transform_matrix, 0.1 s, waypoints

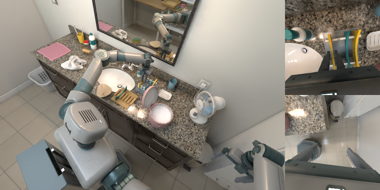R 510 -513 253, 0 0 -100, 0 -100 0, 128. L 714 304 65, 0 0 -100, 27 -96 0, 20. Base. Camera 62 -258 984, 47 39 -80, 74 -67 10
right matrix: 1.000 0.000 -0.003 0.510 0.000 -1.000 0.002 -0.513 -0.003 -0.002 -1.000 0.253; gripper: 0.128
left matrix: 0.964 0.266 -0.005 0.714 0.266 -0.964 0.001 0.304 -0.004 -0.002 -1.000 0.065; gripper: 0.020
base: 0.000 0.000 0.000

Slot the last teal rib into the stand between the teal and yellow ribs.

right matrix: 1.000 0.000 -0.001 0.509 0.000 -1.000 0.002 -0.513 -0.001 -0.002 -1.000 0.253
left matrix: 0.967 0.255 0.002 0.713 0.255 -0.967 -0.003 0.304 0.001 0.004 -1.000 0.103
